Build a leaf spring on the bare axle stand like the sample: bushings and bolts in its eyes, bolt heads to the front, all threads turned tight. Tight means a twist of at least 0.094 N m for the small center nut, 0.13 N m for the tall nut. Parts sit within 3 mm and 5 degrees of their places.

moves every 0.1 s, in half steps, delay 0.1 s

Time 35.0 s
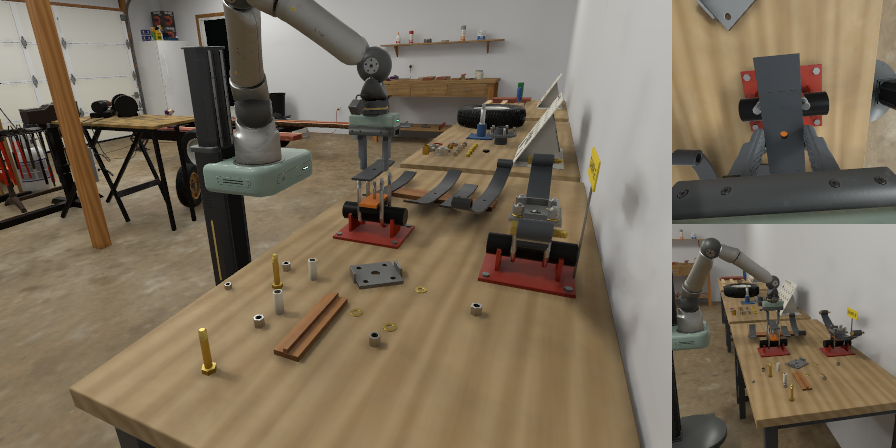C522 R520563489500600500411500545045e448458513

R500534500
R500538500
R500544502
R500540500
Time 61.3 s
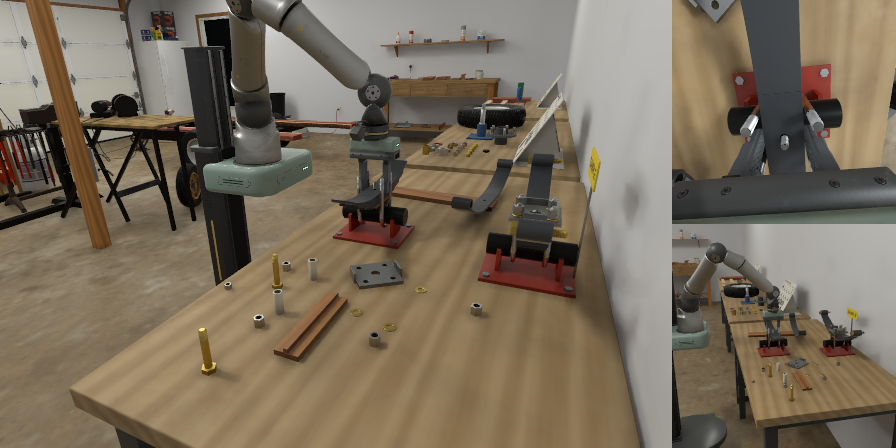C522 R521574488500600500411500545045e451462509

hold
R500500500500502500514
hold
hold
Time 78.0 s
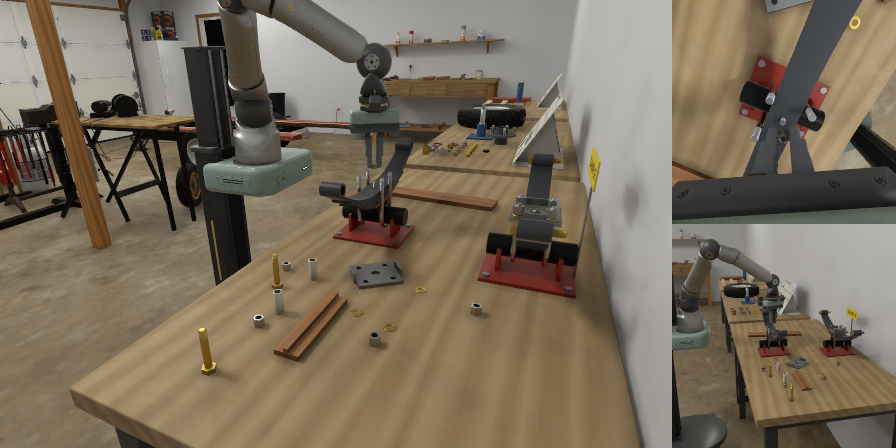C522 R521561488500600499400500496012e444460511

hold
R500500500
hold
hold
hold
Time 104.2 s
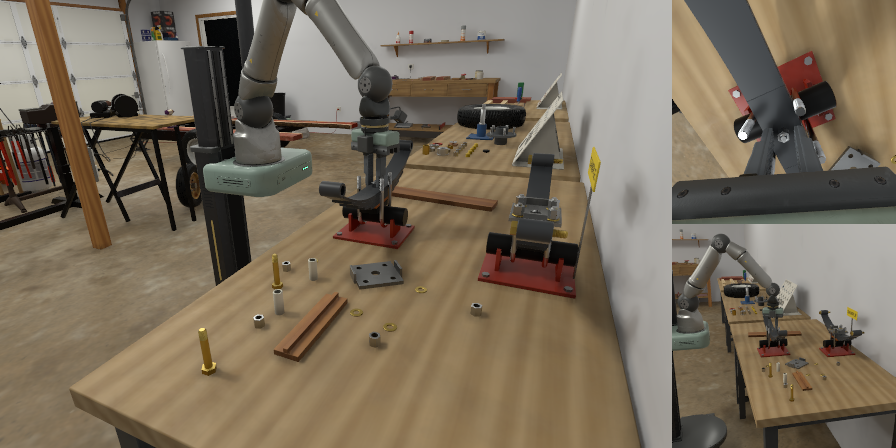C522 R520570488500600500577500436023e471452534

R500500500500396500500
R500500500500396500500e476504474
R500500500500394500500
R500500500500394500500
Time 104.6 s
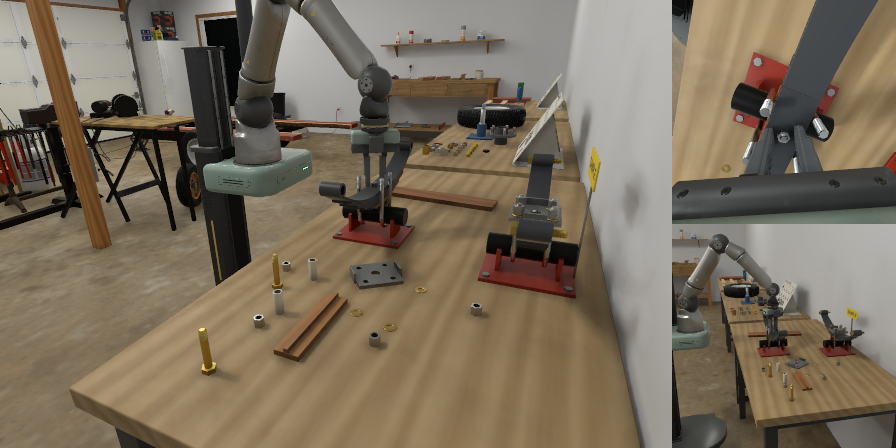C522 R520570488500600499598500521023e465452528

R500500500500394500500
R500500500500394500500
R500500500500396500500
R500500500500396500500
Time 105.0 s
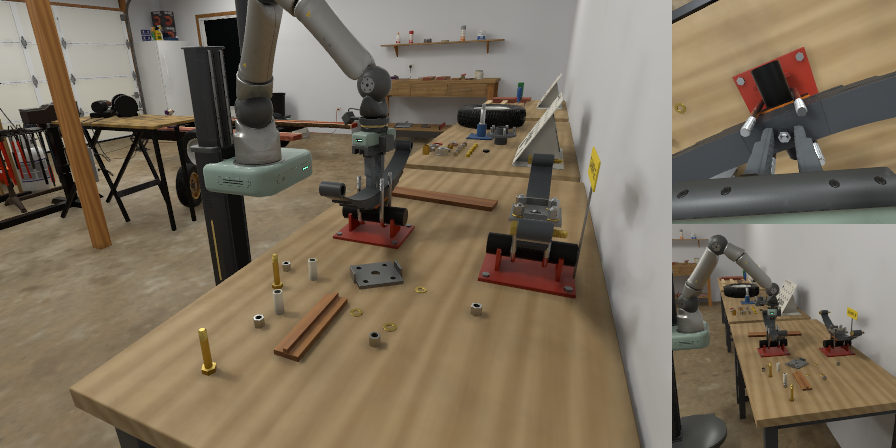C522 R520570488500600500552500585023e460453524

R500500500500394500500e474512470
R500500500500394500500
R500500500500394500500
R500500500500396500500
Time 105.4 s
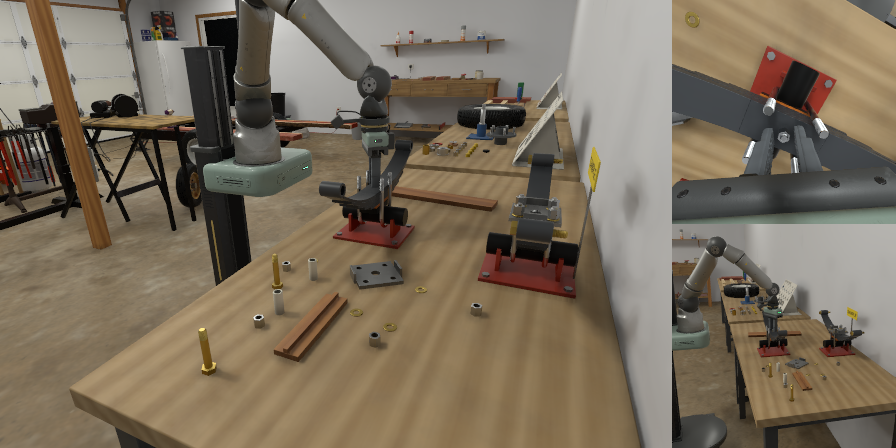C522 R520570488501600500475500597023e455456518

R500500500500396500500e475518468
R500500500500394500500
R500500500500394500500
R500500500500394500500
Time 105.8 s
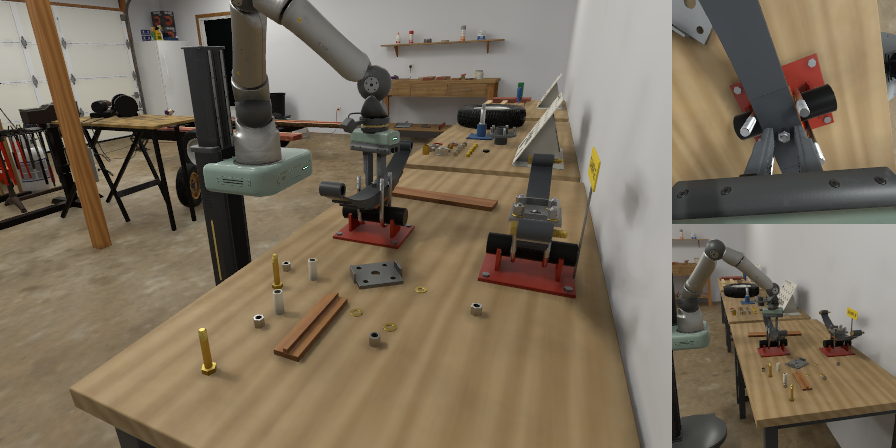C522 R520570488500600500418500558023e451459512

R500500500500394500500e473528468
R500500500500402500500
R500500500500440500500
hold
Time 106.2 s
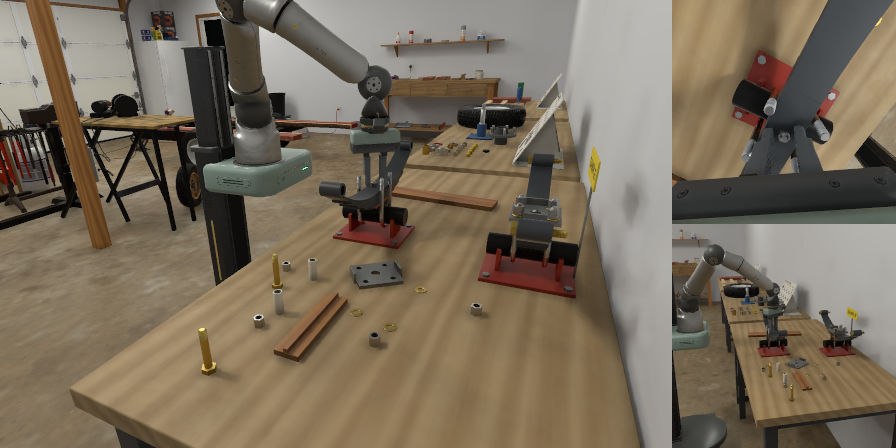C522 R520570488500600500403500477023e445465505

R500500500500498500500
R500500500500500500477
hold
hold
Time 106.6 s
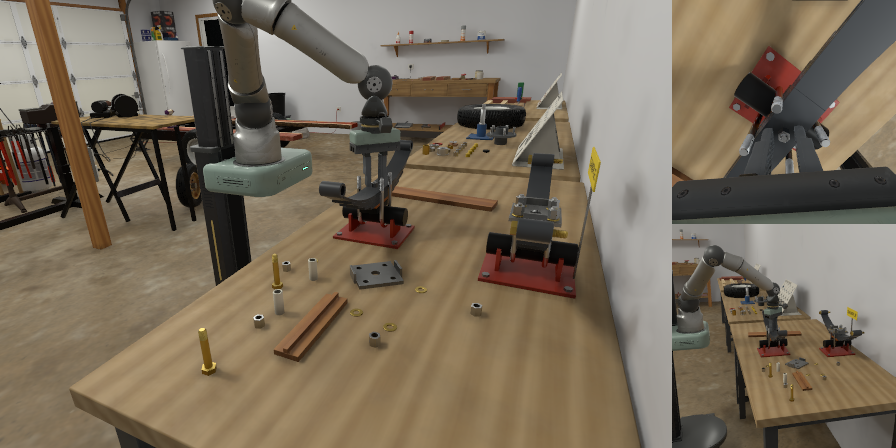C522 R520570488500600500403500474021e445465505

hold
R500500500500508500500
R500500500500544500500
R500502500500584500500
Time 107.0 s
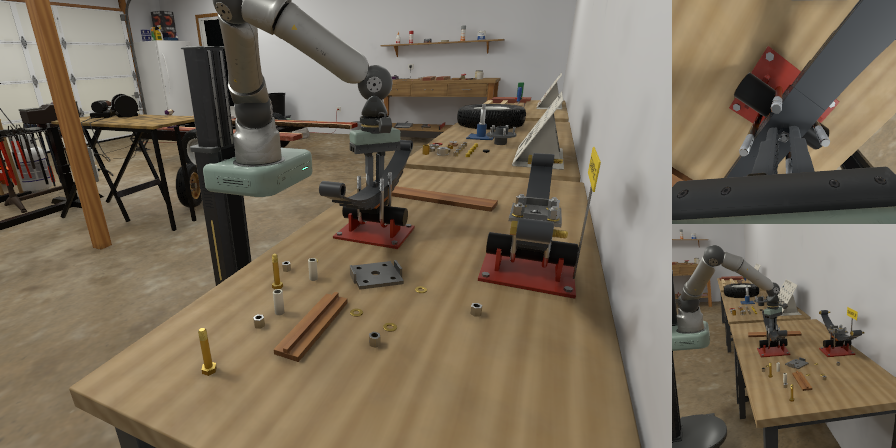C522 R520570488500600500402500481012e446464507

R500502500500600500500e522478528
R500502500500602500500
R500502500500604500500
R500502500500604500500
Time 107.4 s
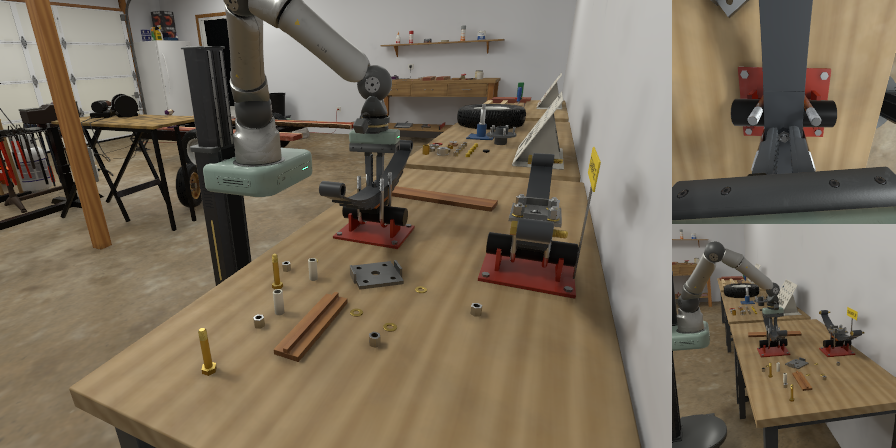C522 R520570488500600500415500553012e451459513

R500502500500604502500
R500502500500604502500e525486524
R500502500500604500500
R500502500500604500500
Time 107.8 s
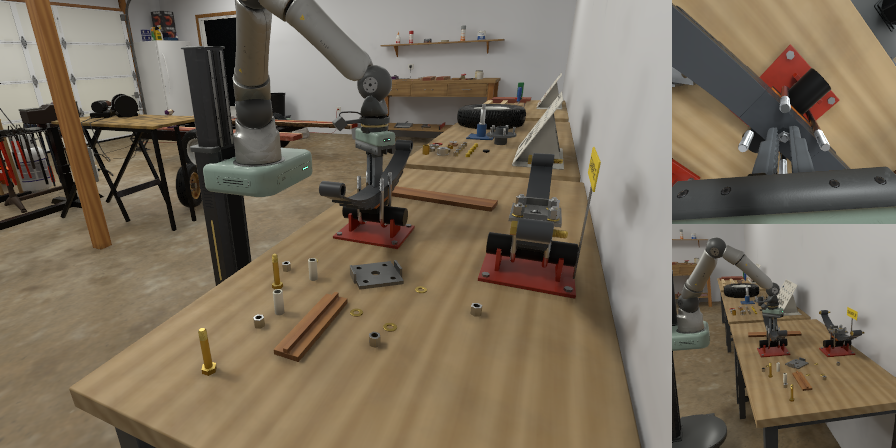C522 R520570488500600500469500595012e455456518

R500502500500604500500
R500502500500604500500
R500502500500604500500
R500502500500604500500e519496519
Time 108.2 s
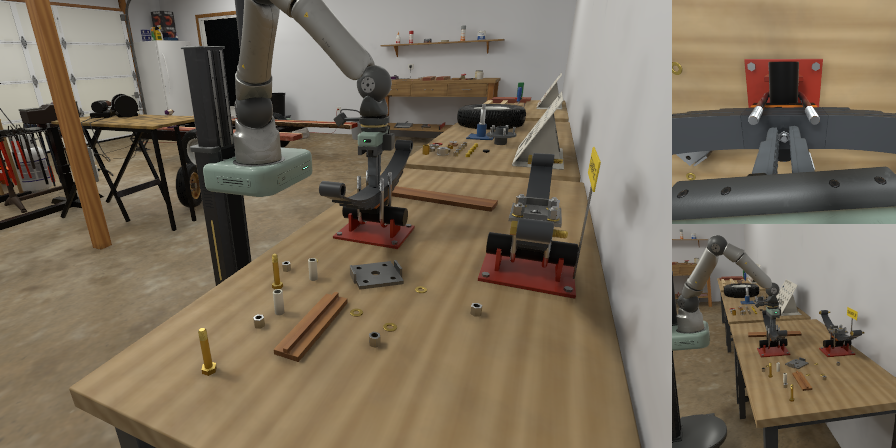C522 R520570488501600500555500584012e462453525

R500502500500604500500
R500502500500604500500
R500502500500602500500
R500502500500602500500
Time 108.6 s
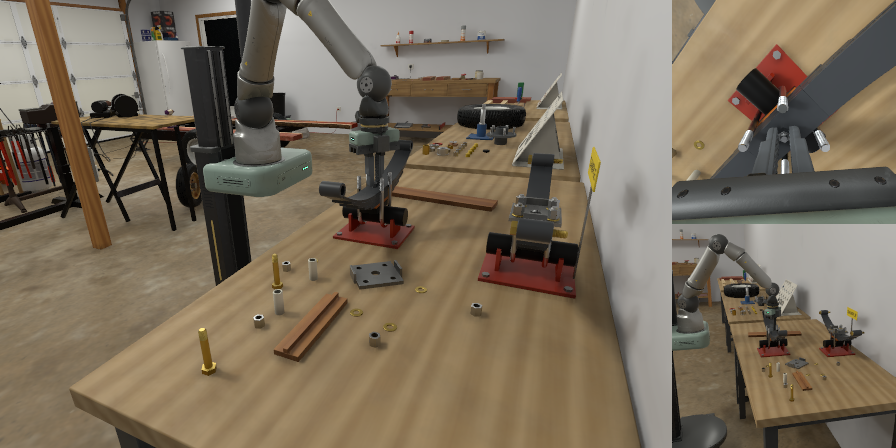C522 R520570488500600500596500529012e465452529

R500502500500604500500
R500502500502604500500
R500502500502606500500e518500513
R500502500500600500500
